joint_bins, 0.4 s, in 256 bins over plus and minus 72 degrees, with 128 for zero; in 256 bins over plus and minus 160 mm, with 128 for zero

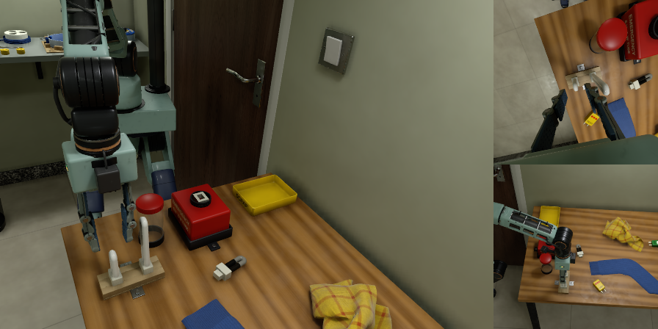R joints 16 47 17 62 -13 73 -9, 651 -71 136, 0 0 -100, -17 99 0, 44. Torso joints 271. Camera 1152 -63 597, -77 37 -53, 37 92 11

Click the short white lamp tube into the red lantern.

128 134 127 132 127 119 128 60 128
